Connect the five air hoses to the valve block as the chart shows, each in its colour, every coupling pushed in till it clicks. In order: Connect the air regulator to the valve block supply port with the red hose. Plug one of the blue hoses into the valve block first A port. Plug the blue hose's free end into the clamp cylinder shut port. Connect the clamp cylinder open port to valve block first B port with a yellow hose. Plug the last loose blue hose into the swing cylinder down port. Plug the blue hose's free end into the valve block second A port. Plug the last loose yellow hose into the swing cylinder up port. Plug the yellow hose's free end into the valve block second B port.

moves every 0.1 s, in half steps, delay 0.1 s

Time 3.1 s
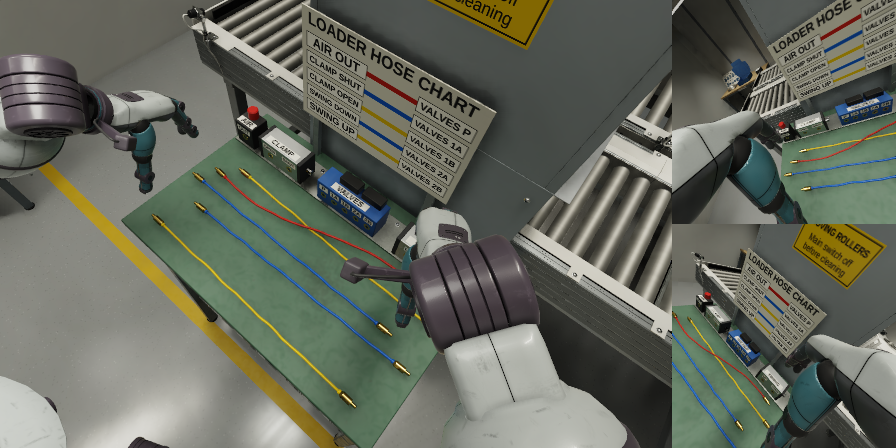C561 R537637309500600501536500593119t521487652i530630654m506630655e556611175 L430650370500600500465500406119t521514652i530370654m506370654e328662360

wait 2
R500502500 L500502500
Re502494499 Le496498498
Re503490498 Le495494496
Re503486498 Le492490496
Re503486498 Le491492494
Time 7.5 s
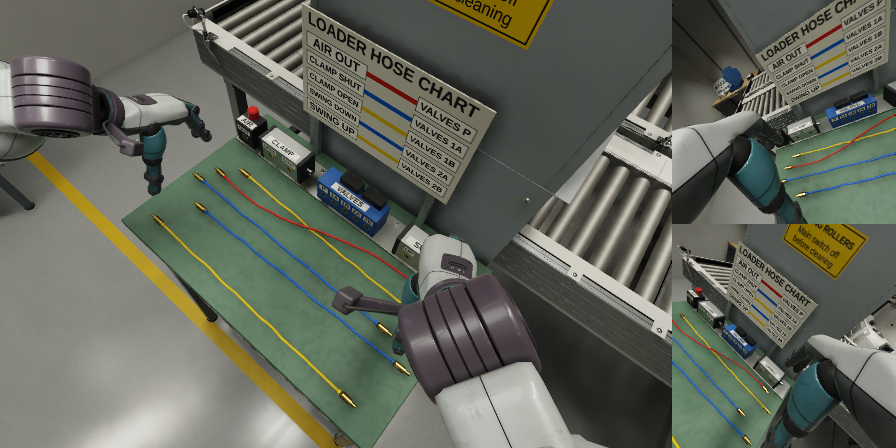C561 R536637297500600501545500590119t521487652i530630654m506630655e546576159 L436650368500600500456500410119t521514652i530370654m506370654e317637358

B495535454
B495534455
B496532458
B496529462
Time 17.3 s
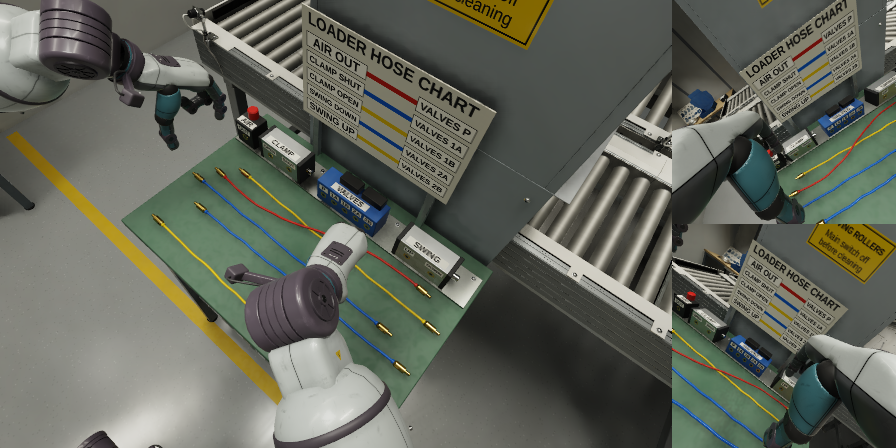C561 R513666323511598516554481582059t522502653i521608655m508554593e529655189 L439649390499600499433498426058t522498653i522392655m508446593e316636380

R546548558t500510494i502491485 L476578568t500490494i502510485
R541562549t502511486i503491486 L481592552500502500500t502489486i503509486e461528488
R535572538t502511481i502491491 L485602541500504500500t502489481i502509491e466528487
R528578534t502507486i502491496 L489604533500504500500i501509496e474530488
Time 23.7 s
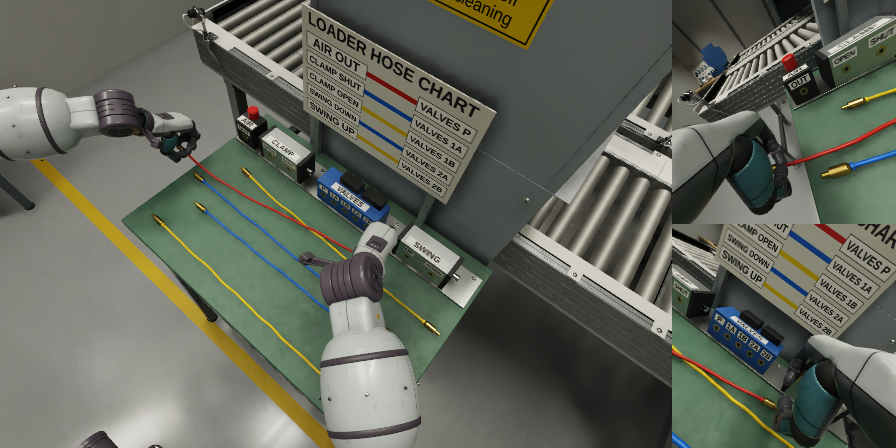C561 R533708346511598516554480582009t524538633i526578635m508554593e523672202 L405724431498600496451496413000t524450633i528435635m508445579e287657368

hold
hold
hold
hold
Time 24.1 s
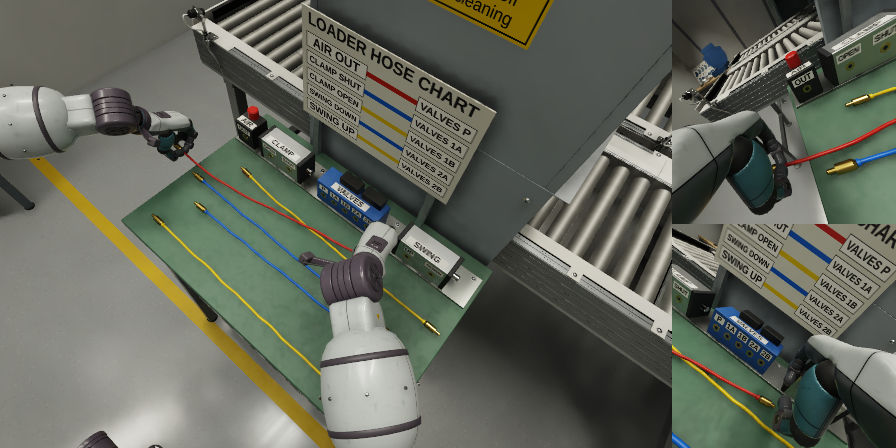C561 R533708346511598516554480582009t524538633i526578635m508554593e523672202 L404724432498600496451496413000t524450633i528435635m508445579e286656367

hold
hold
hold
hold
hold
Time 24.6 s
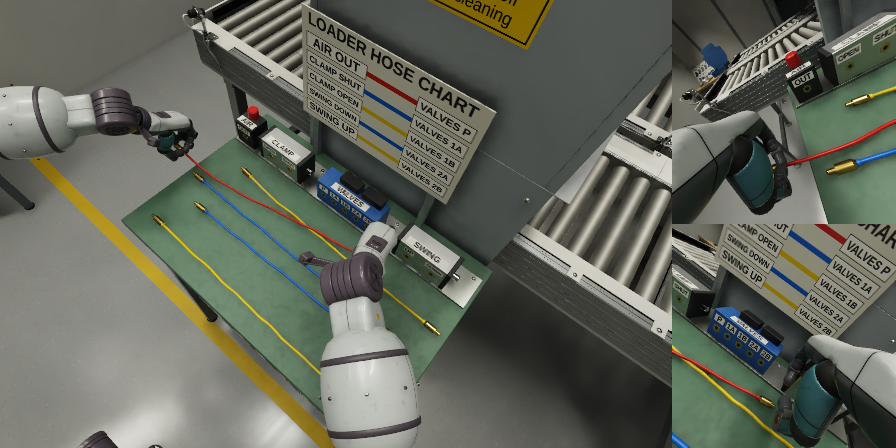C561 R533708347511598516554480582009t524538633i526578635m508554593e523672202 L404724432498600496451496413000t524450633i528435635m508445579e286656367

hold
hold
hold
hold
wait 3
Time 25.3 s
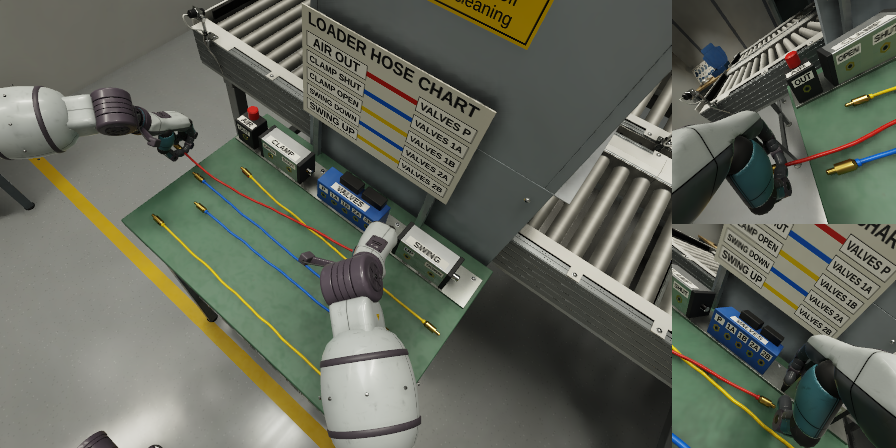C561 R533708347511598516554480582009t524538633i526578635m508554593e523672202 L404724432498600496451496413000t524450633i528435635m508445579e286656367

R499522517492500506500
R497546534486502512500
R494562542483504511500 L500502503
R495564538482504510500
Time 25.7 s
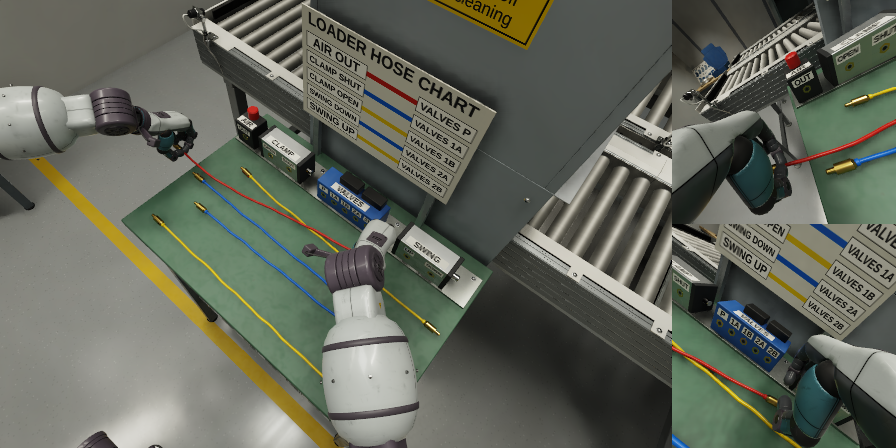C561 R532714351506599509555489583009t524538633i526578635m508554593e522673207 L404724432498600496451496413000t524450633i528435635m508445579e286656367

R498558525490502506500e488510539
R499550511
R497540503
R497530503
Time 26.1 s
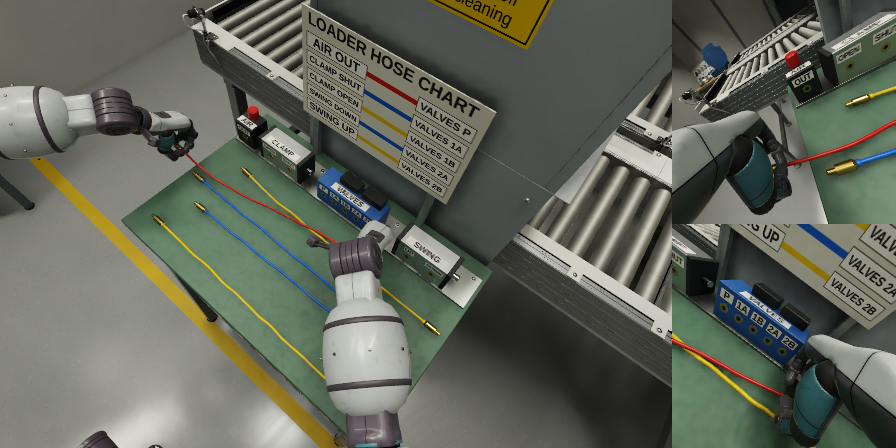C561 R532726355502600503557497582009t524538633i526578635m508554593e519676216 L404724432498600496451496413000t524450633i528435635m508445579e286656368

R497516503
Ri500501501
R498504501
hold
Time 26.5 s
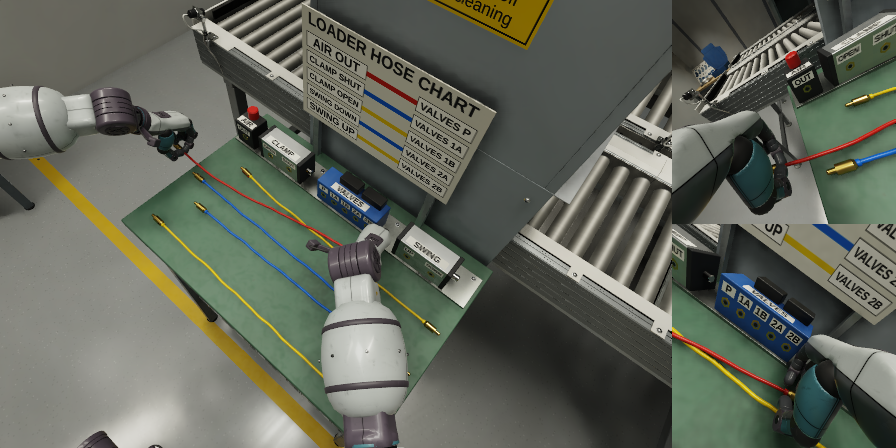C561 R532729355502600504557496582009t524537633i526579636m508554593e518678216 L404724432498600496451496413000t524450633i528435635m508445579e286656368

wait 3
Rt501501501
hold
Ri500500499
Rt500503500i500496499
Rt500505500i501495500
R497506503
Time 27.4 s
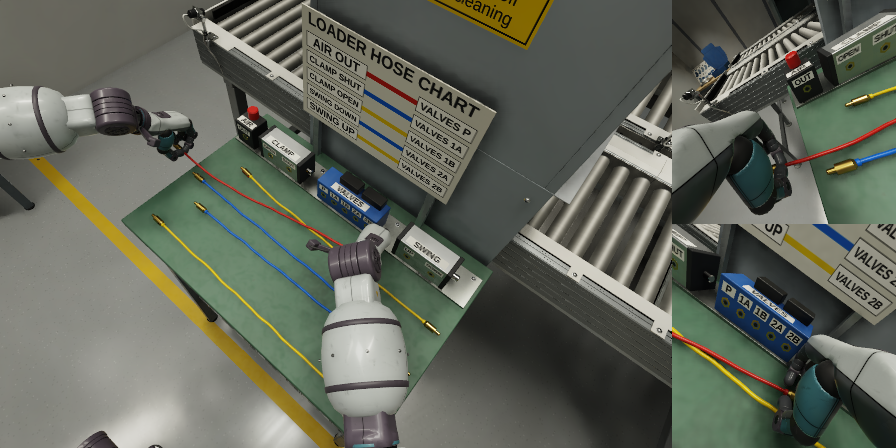C561 R531729355501600503557496582008t524538633i526577635m508554593e518677216 L404724432498600496451496413000t524450633i528435635m508445579e286656368

Ri500495500
Rt500503500i500495500
Rt501498500i501495500
Rt501498500i501495500
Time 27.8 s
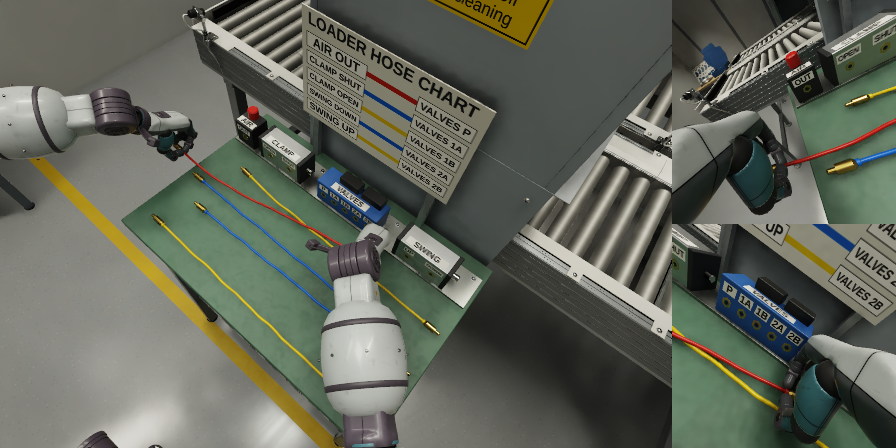C561 R531729355502600503557496582002t523541634i527572635m508554593e518678216 L404724432498600496451496413000t524450633i528435635m508445579e286656368

Ri501495500
R498504501i501495499
Ri501495499
Rt501503500i500499499
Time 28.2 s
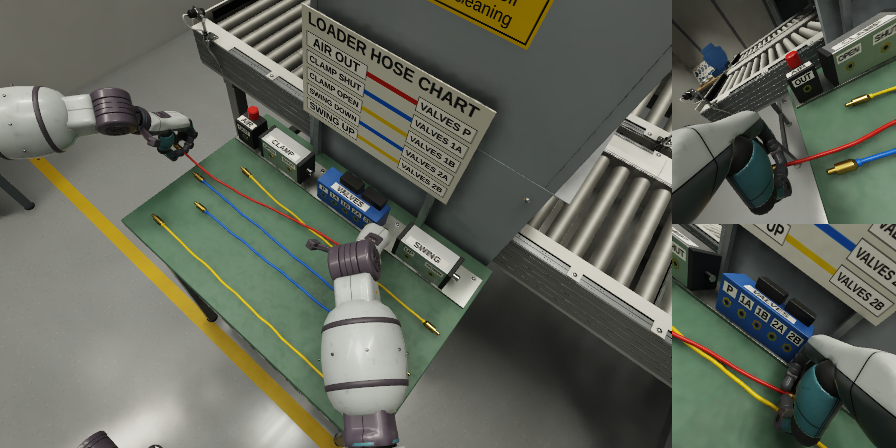C561 R531729355502600503557497582000t523540633i528565635m508554593e518677217 L404724432498600496451496413000t524450633i528435635m508445579e286656368

Rt502510498i501494497m500500498
Rt503517494i502488493m500499496
Rt503521491i503483489
Rt503520490i503484489m500500496
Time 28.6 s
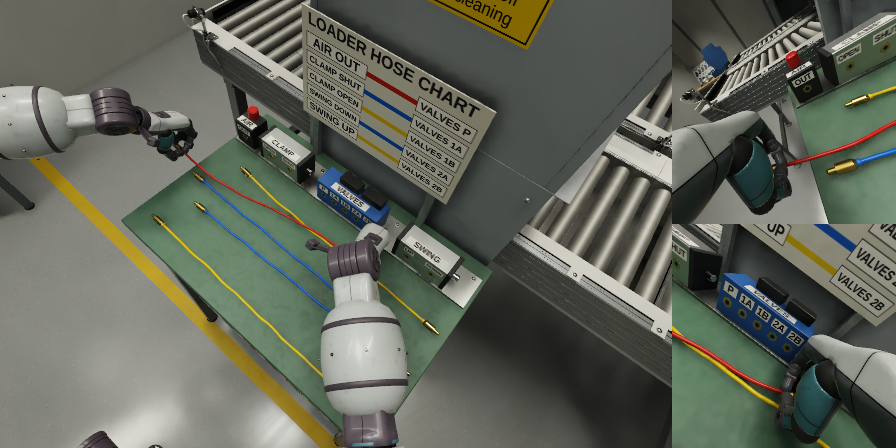C561 R531729355502600503557496582000t524544633i529562634m509554590e518677217 L404724432498600496451496413000t524450633i528435635m508445579e286656368

R500504503i503484489m500500496
Rt503519490m500500496
Rm500500496
Rm500500496
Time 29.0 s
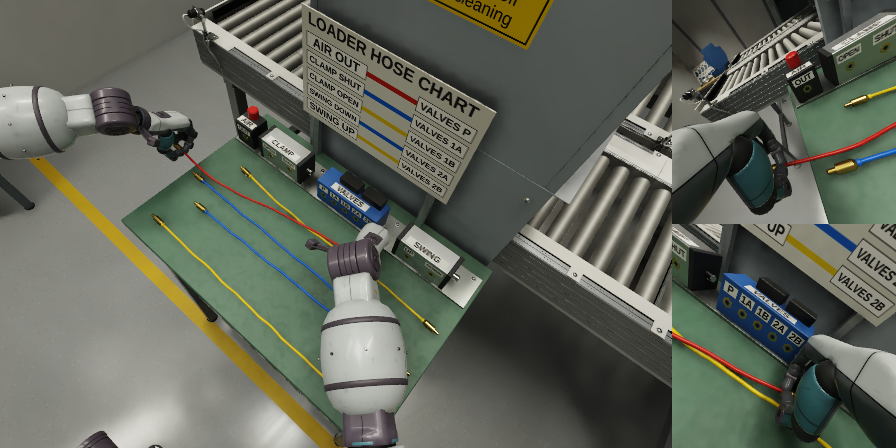C561 R531729355502600503557496582000t524545633i529561634m509554585e518678217 L404724432498600496451496413000t524450633i528435635m508445579e286656368

Rt503519490m500500496
Ri503483489m500500497
Rm500501497
R500496500 L500490500
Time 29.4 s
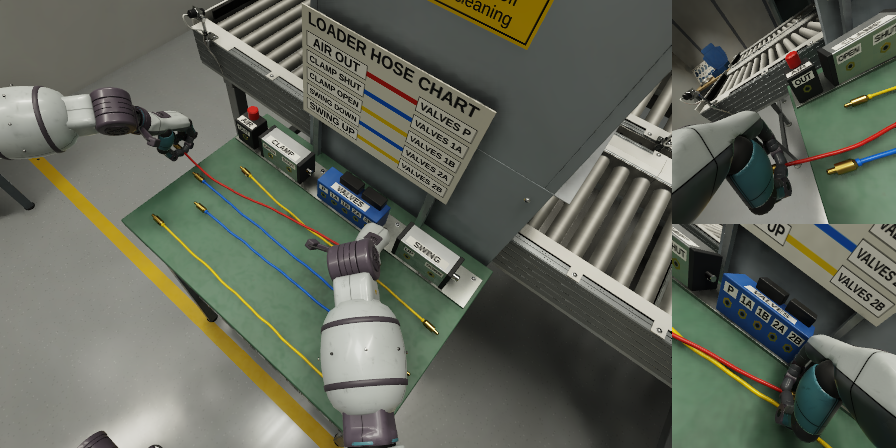C561 R531729355502600503557496582000t524546633i529561634m509554580e518678217 L404724432498600496451496413000t524450633i528435635m508445579e286656368

R499480498m500502498 L500472500502502499500
R494458500502494499500t503518491i503484489 L503452500502510499500
R486436499502484499500t502515493i502488492m500501499 L507442496503524497500
R480430498502474499500t502511495i502491494m500500499e519464492 L509442495505534496500e484470500
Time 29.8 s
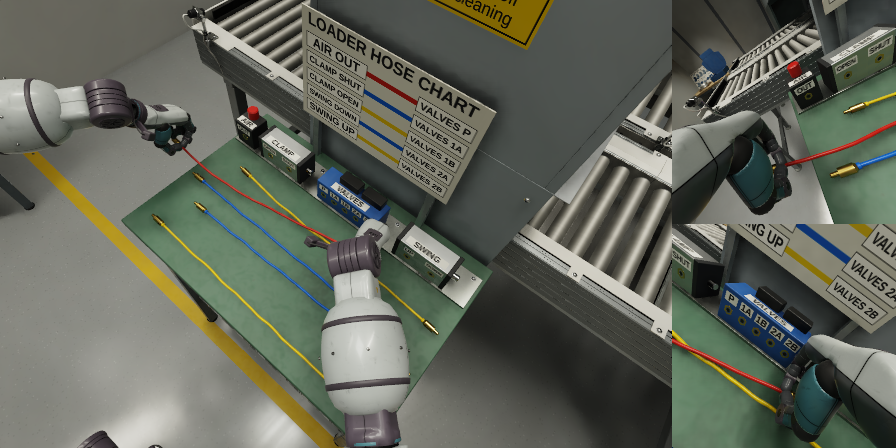C561 R530723356502600504554496584000t524546633i529561635m509556578e519676217 L404716432498600497446497416000t524450633i528435635m508445579e284654368

R477434498500468497500e519462489 L506448495506538498500t502491496i502508496
R477438501502466496500t502513494i502489493e516466491 L507452496504538499500t502489494i502510494
R479444502502466499500t503515492i503488491m500500501 L509456495503538497500t502487493i502512493
R480448501502466499500t503517491i503486490 L507458496505536496500t502486492i502513492
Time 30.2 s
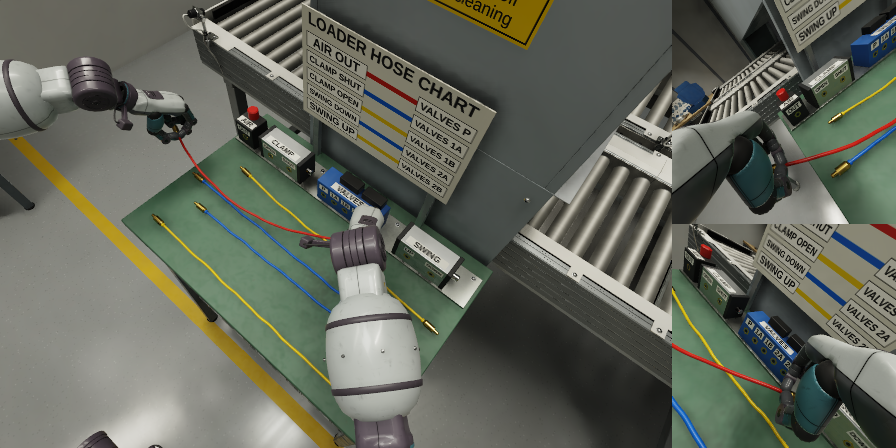C561 R525709356504600506533493594000t524546634i528562635m509556577e522669215 L406705431499600502425501434000t524450633i528435635m508445579e282649368

R479450502502466499500t503518490i503484489 L509458498505536496500t503484491i503515491
R477450507502466499500t503520489i504483487 L512460495503538497500t503482489i502517489
R475454508502466499500 L515464496503538497500
R473458512502464499500 L516466497505536496500
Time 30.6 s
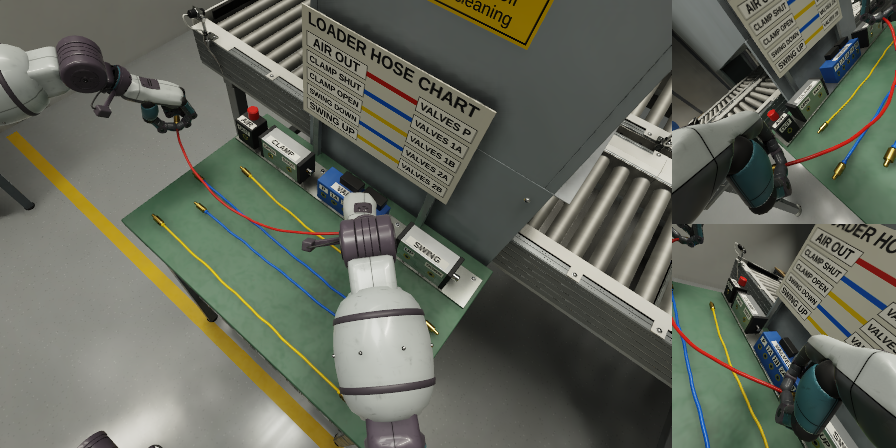C561 R521698357505600508508492599000t524546633i528561635m509556578e524664215 L409696430502600506409504458000t524450633i528435635m508445579e281646368

R472462516502464499500 L519468497505536496500
R469466519502466499500e501480526 L521470498503538497500
R468468521502466499500 L524472498503538497500
R467472526502466499500 L527476495503536497500
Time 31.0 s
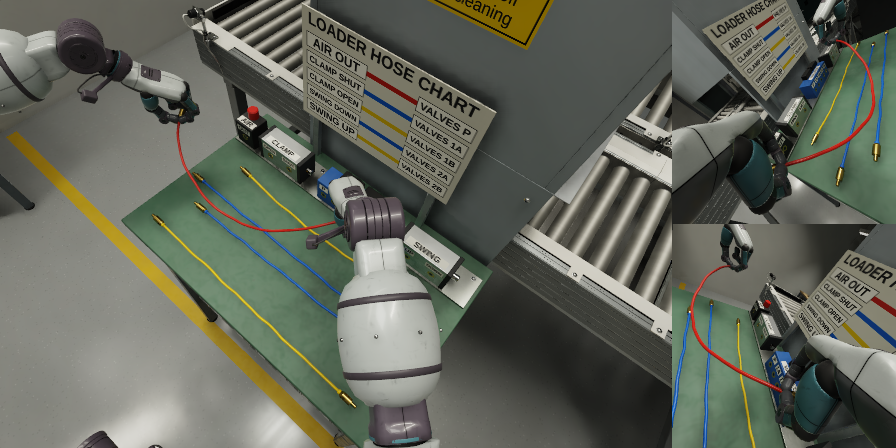C561 R514690361504599510481491598000t524546633i528561635m509556578e525660219 L413689430507599508401508485000t524450633i528435635m508445579e285646370

R465478530502466499500 L530480495505536496500
R462482532503466497500 L536482499505538496500e545504517
R460488536503466497500 L538490499504538499500
R460498539502468499500 L540502498504536499500
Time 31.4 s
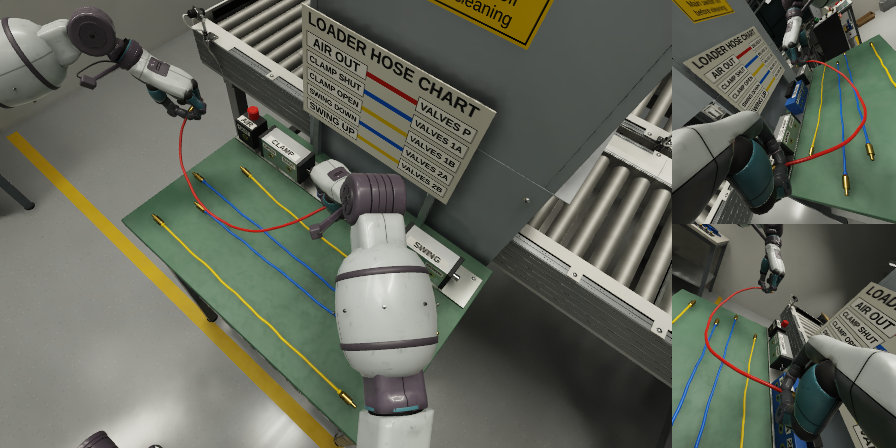C561 R506685367503599513457489589000t524546633i528562635m509556578e523658228 L420685429512599509401510514000t524450633i528435635m508445579e293648373

R458512541502468499500 L538514499506536498500
R461532541502468499500 L534528503506536498500
R467556536500472497500e472516547 L529540504503536497500
R476576531500480497500e474524535 L525554505503532497500
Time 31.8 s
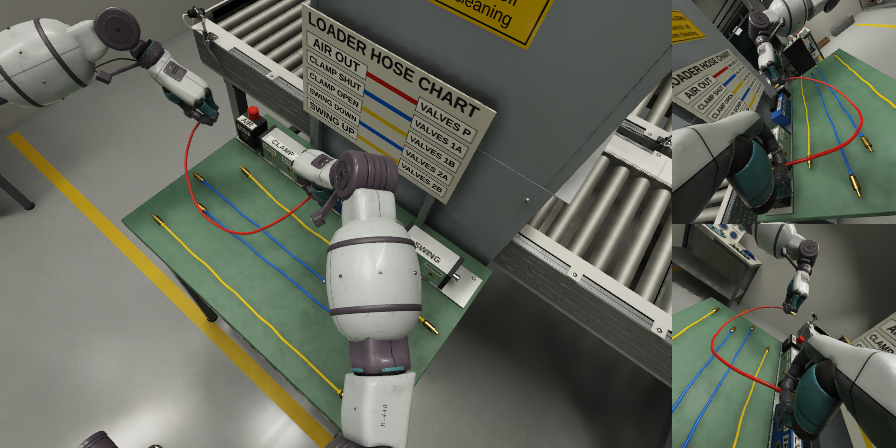C561 R499688375501599515438489578000t524546633i528562635m509556578e518660240 L428688429515598510408511537000t524450633i528435635m508445579e306652375

R485586526e475536523 L522570508504526499500
R490590519e478540514 L522582510503518500500
R496580519e479534512 L523584512
R501566517503500500500e481526511 L520580512
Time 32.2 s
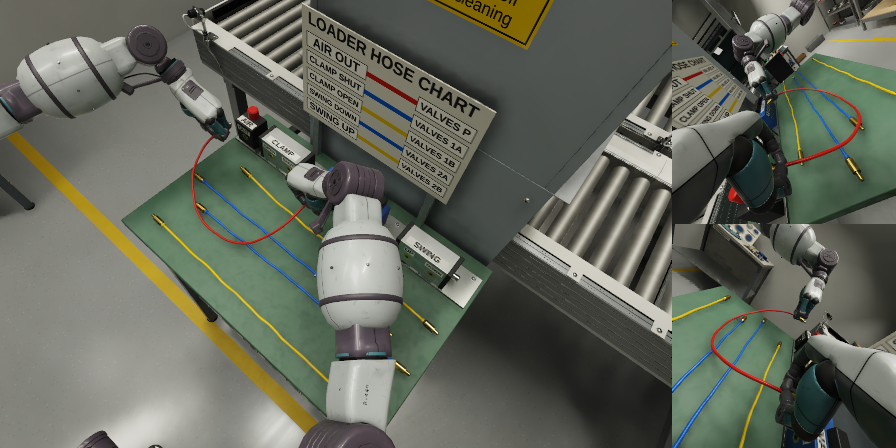C561 R494708381501599515431490572000t524546633i528562635m509556578e512666246 L434705431519598508418511556000t524449633i528435635m508445579e317658376

R504556515t502516491i503486490 L516568513
R508538512 L513548512
R504530507t502516492 L508536506
R504514505t502512494i502490493m500500499 L504520505t503484491i503515491
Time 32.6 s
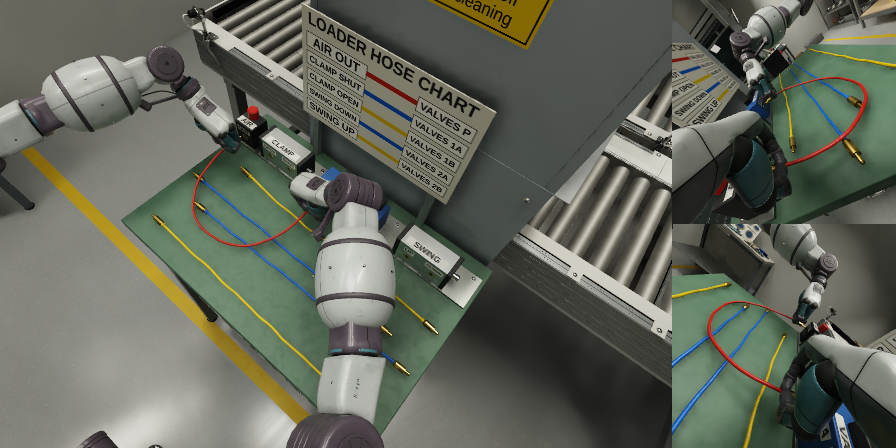C561 R495720384501599515431489572000t524546633i528562635m509556578e508671249 L437719433518598507418511556000t524449633i528435635m508445579e324664375

R504504502t502509496i502492495
L500500500t502488494i502511494m500499499
Lt501492496i501508496m500499498
Ri502491494m500500501 Lm500499499
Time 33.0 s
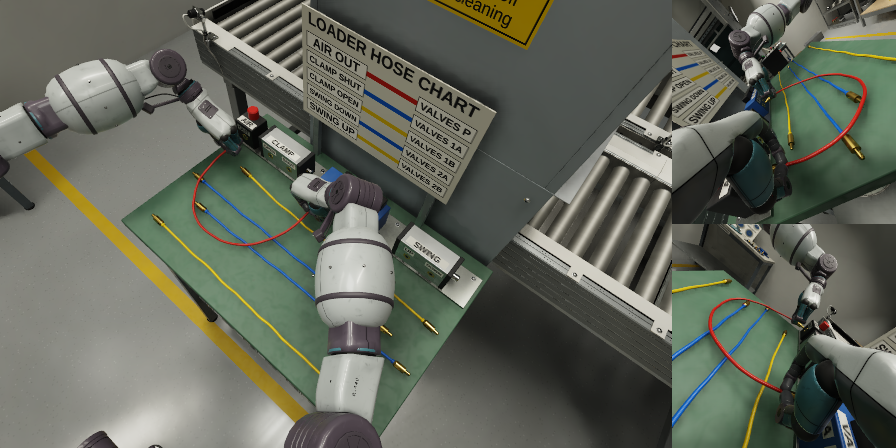C561 R496721385501599516431489572000t524546634i528562635m509556578e507672250 L437720434518598508418511556000t525450633i530435635m508444578e326665374

hold
hold
R500500500 Lm500500501
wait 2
L503502503495494504500
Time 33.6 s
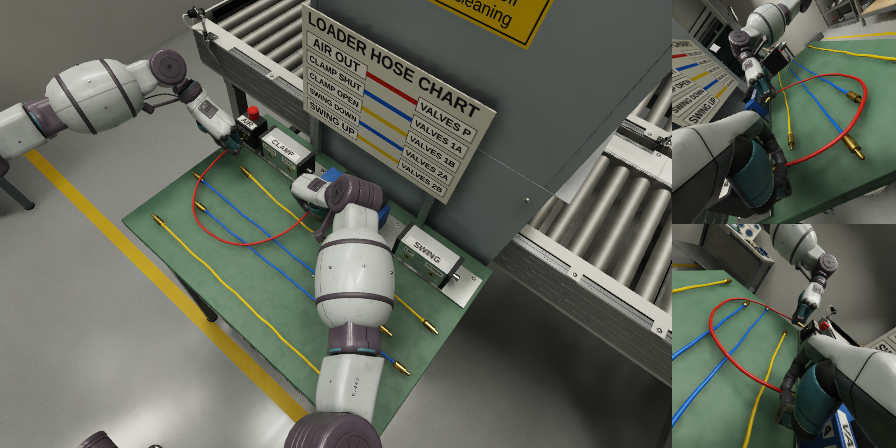C561 R496721385501599516431489572000t524546634i528562635m509556578e507672249 L437720434518598508418511556000t524450633i528435635m508444578e325665374

L502502506489490509500
L504502505488490510500
L505502506491490508500
hold
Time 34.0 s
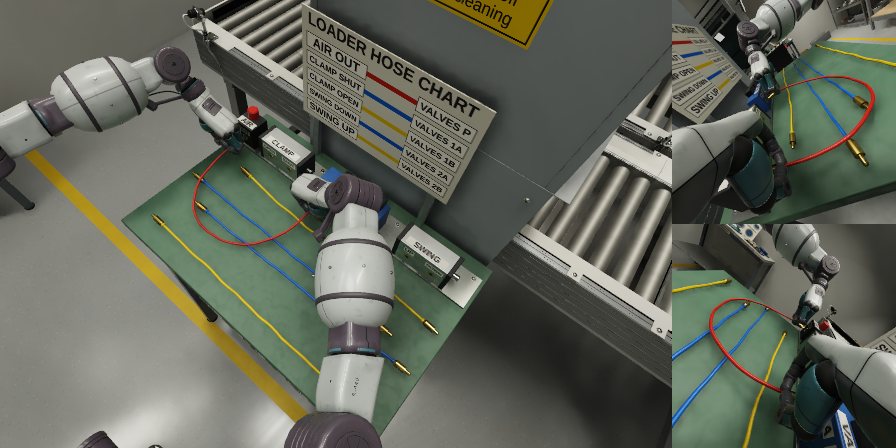C561 R496721385501599516431489572000t524546634i528562635m509556578e507672249 L438721435512599502414510549000t524450633i528435635m508444578e329664375

hold
hold
hold
hold
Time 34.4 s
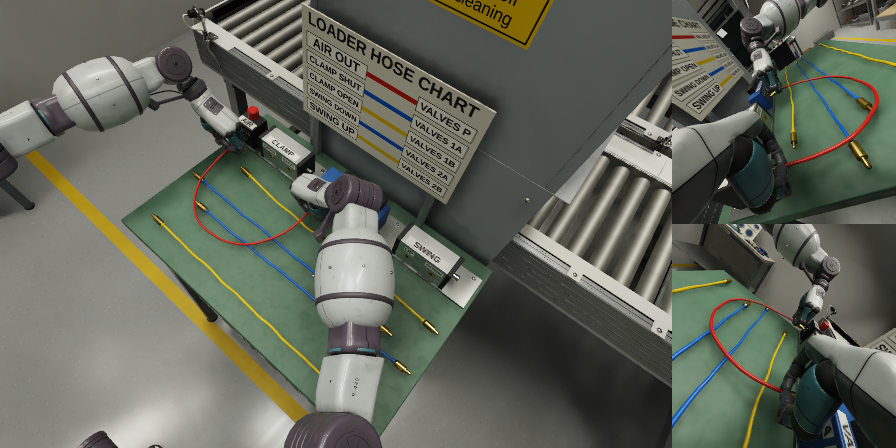C561 R496721385501599516431489572000t524546634i528562635m509556578e507672249 L438721435512599502413509548000t524450633i528435635m508444578e330664375

hold
R504502505 L503500503
R506504510 L504500505
R506504510 L505500506498500501500
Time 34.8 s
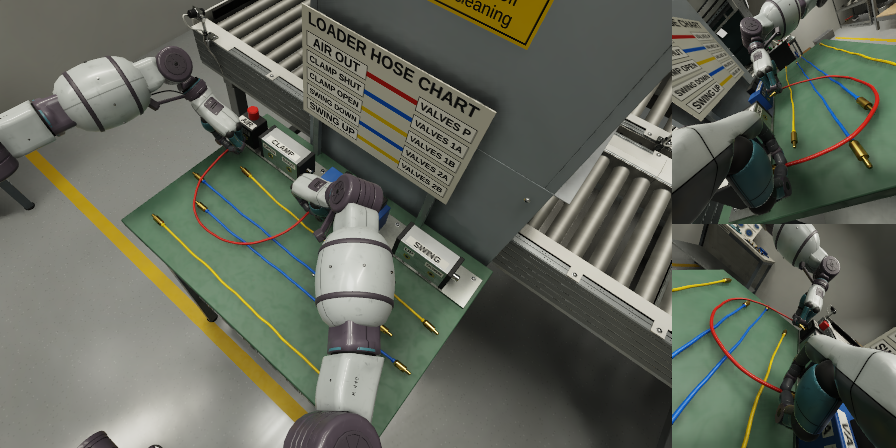C561 R496721385501599516431489572000t524546634i528562635m509556578e507672250 L438721435512599502413509548000t524450633i528435635m508444578e330664375

R506502508 L505500506
R505500506 L505498503
R504498505 L507498505t502491495i502509495
R504500505 L506500508t502489494i502511494
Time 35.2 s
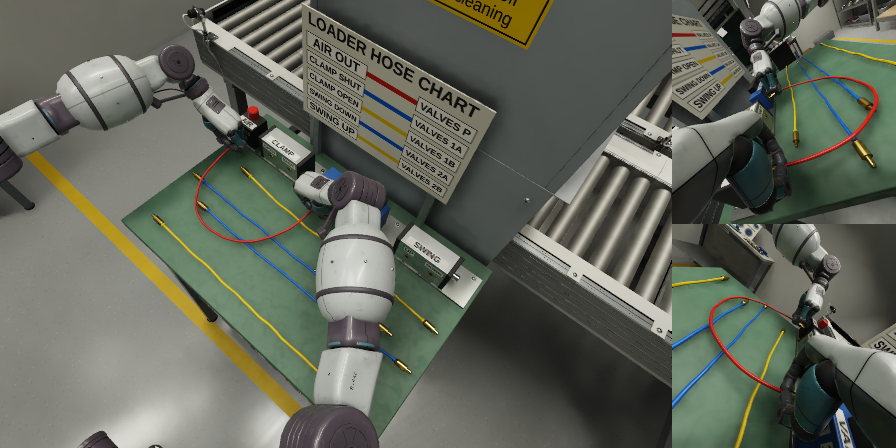C561 R498722387501599516431489572000t524546634i528562635m509556578e506671252 L439721436511599501413509548000t524450633i528435635m508444578e333663375

R505500506 Lt502492496i502508496
R505500506 L503502503t501489494i501510494
R505500506t502511495i502490494 L503500503t502487493i502512493
Rt502513493i503489492 Lt502486492i502513492
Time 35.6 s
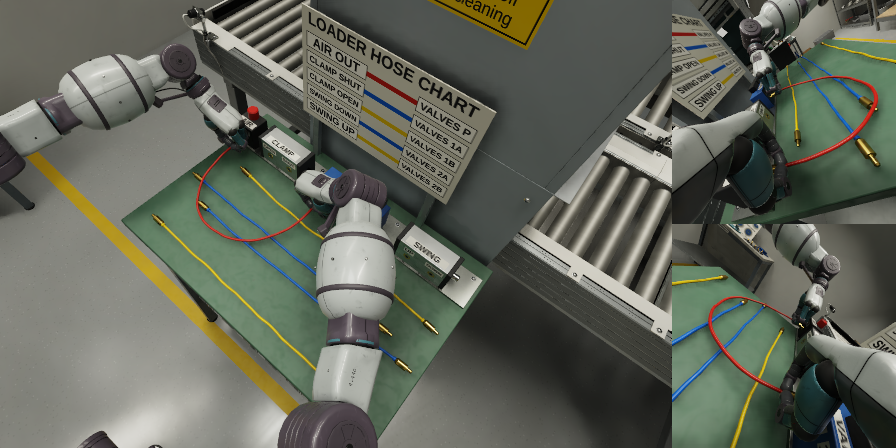C561 R498722388501599516431489572000t524546634i528562635m509556578e505671253 L440721437511599501413509548000t524450633i528435635m508444578e334663375

Rt502514492i503487491 Lt503484491i503515491
Rt502516492i503485490 Lt503482489i503516489
Rt503518490i504484488 Lt503481489i503517489
Rt503520489i504483487
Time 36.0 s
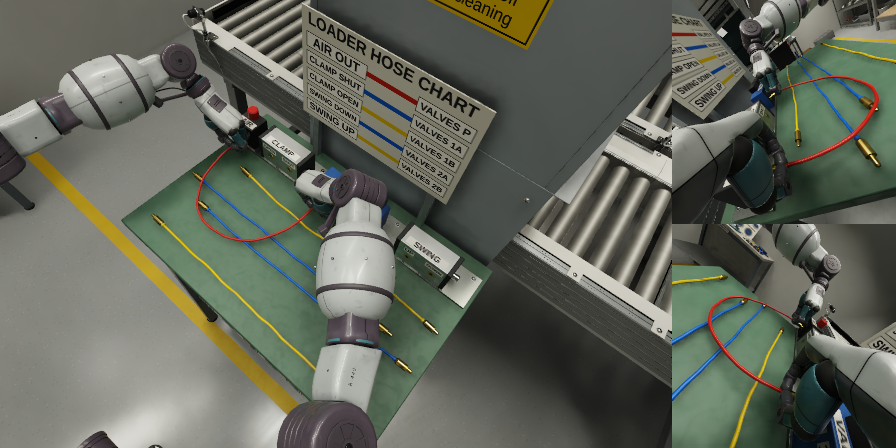C561 R498722388501599516431489572000t524546633i528562635m509556578e505671253 L440721437511599501413509548000t524450633i529436635m508444578e335663375

R504500505
R506500510 L506500508
R506498516 L512498511
R508498519 L514498514
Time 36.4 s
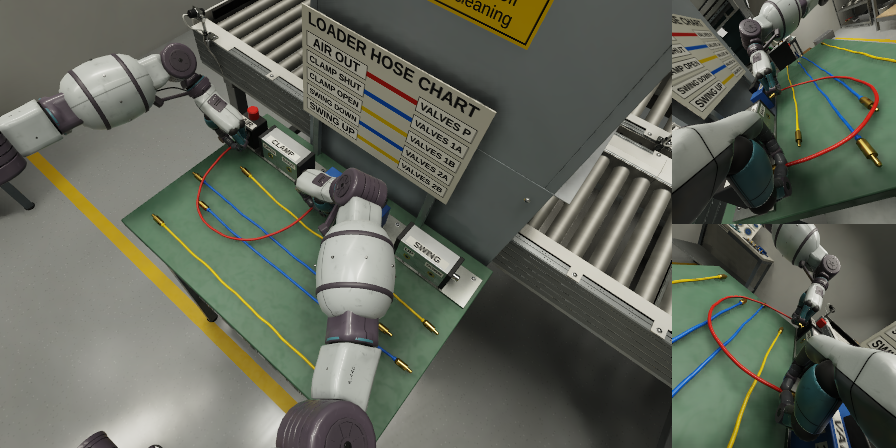C561 R499722389501599516431489572000t524546633i528562635m509556578e505671254 L440720437511599501413509548000t524450633i528436635m508444578e335663375

R514500520t503519490i504483488 L514500517
R517502520t502516491i503486490 L515500518
R517504517t502514493i503488492m500499502 L515502518
R516502516t501511495i502490494m500499503 L513502515
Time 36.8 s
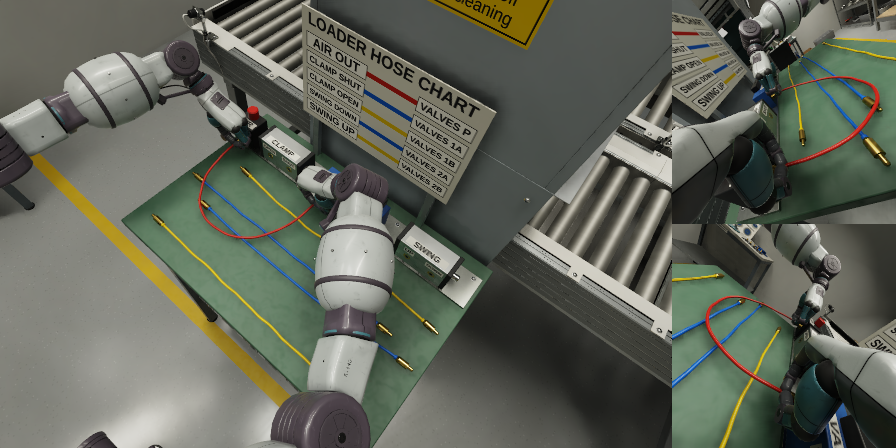C561 R499721391501599516431489572000t525545634i528561634m509556578e503670257 L442720438511599501413509548000t524450633i528436635m508444578e339662375

Rt501509496i502493496m500499504
Rt500507497i501496497m500499504
Rt499506498i499497498m500499504
Rm500500504
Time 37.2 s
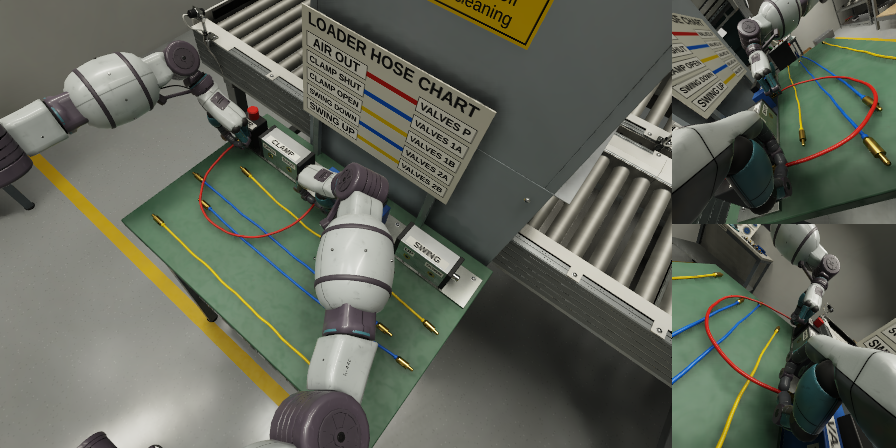C561 R500721391502599516431489572000t526544635i532562635m509555583e503670258 L442720439511599501413509548000t524450633i528436635m508444578e339662375

Rt499507497i500494497
Rt500508496
R512506508i501493496 L506502510e498490504
R507506502t500509496 L501502504e488492505
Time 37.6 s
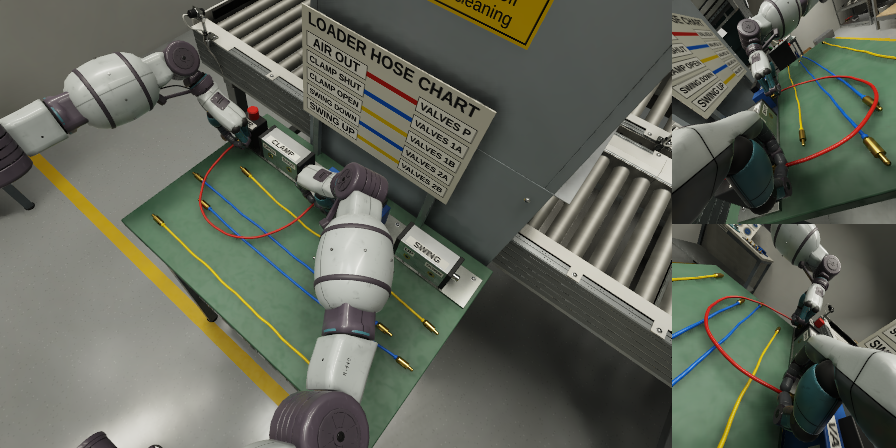C561 R499721391501599516431489572000t526543635i529563635m509555587e503670258 L442720438512599502413509548000t524450633i528436635m508444578e339662375

R504506499 L501502502e493496501
R506504498t500510495i502492495 L500502500
R505504496 L500502500
Rt500511495i501491495m500500499 L500502500
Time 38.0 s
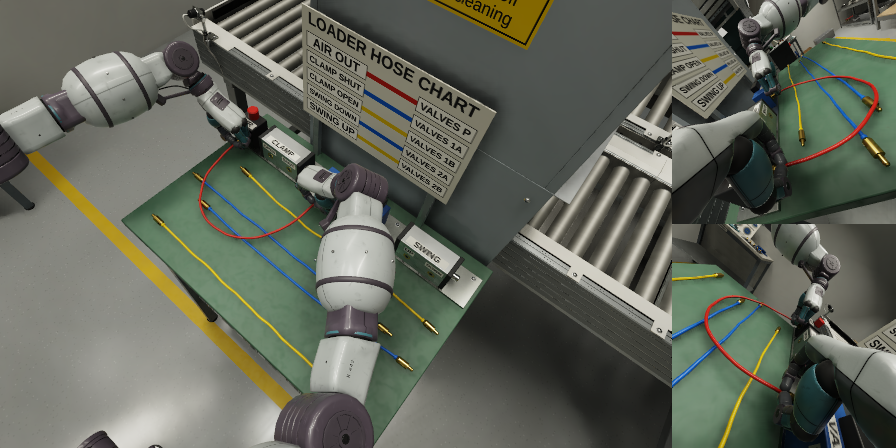C561 R499721391501599516431489572000t526544634i531563636m509555587e504670256 L441720438511599501413509548000t524450633i528436635m508444578e337662376

R500506497t499510495
Rt498507496i496494496
Rt497506497i494496497m500500501 L499500498t503484491i503514491
Lt502488494i502510494m500500499
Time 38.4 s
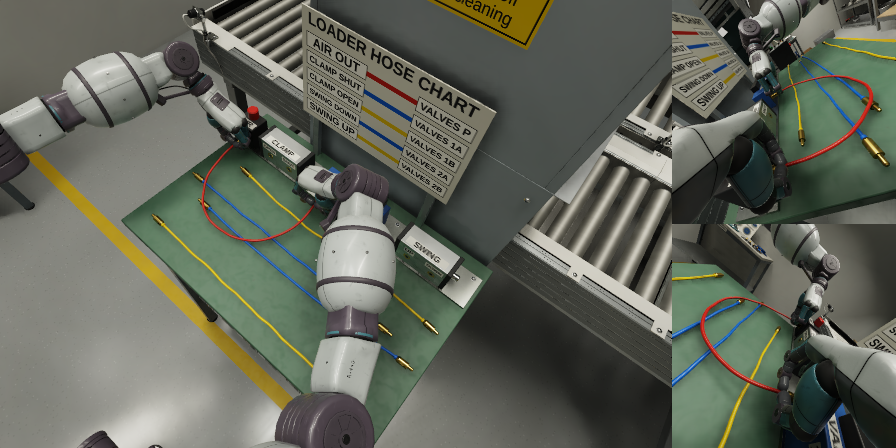C561 R499721391501599516432489572000t526544634i531563636m509555586e504670256 L441720438511599501413509548000t524450633i528436635m508444578e337662376

Rm500500502 Lt502490495i502509495
Ri501493496 Lt502489494
Rt500503498i501498497m500500502 Lt501494496i500504496m500501503
R501502502t499498499i499507499m500500503 L500500500t500505499i498494499m500501507
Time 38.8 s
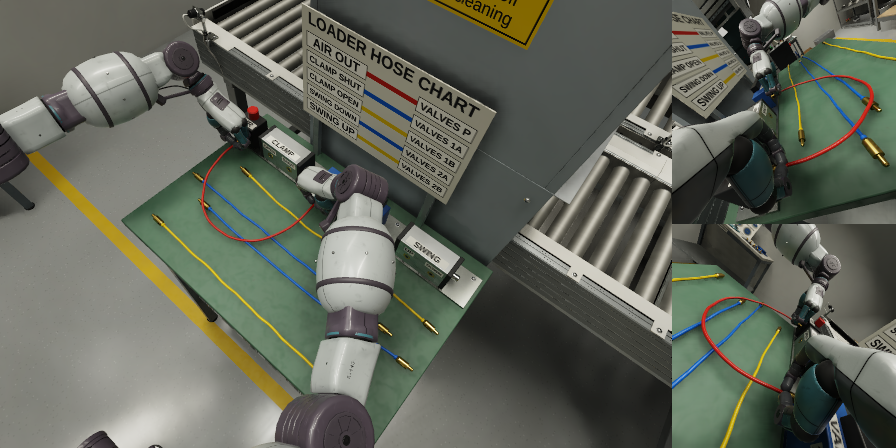C561 R499721390501599516431489572000t525544634i528565636m509554588e504670256 L441720438511599501413509548000t524450633i529436635m508444577e337662376

Rt500494499i499513499 Lt500512502i497487500m500501511
Rt499493501i498514501m500500503 Lt500513502i498487501m500501507
R500500500t500495501i499508501m500500503 Lt501509500i499490501m500500505
Rt500498500 Lt500503499i499497500m500500505
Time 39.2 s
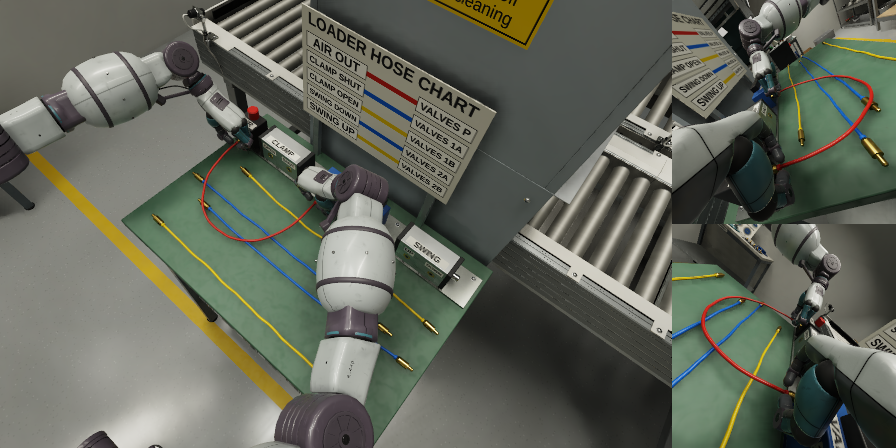C561 R499722391501599516431489572007t524539633i526578635m509554591e504670256 L441720438511599501413509548007t524462635i526422635m508445588e337662376

Lt500500499m500500506
Li500501500m500499506
Lm500499505
Lm500499504
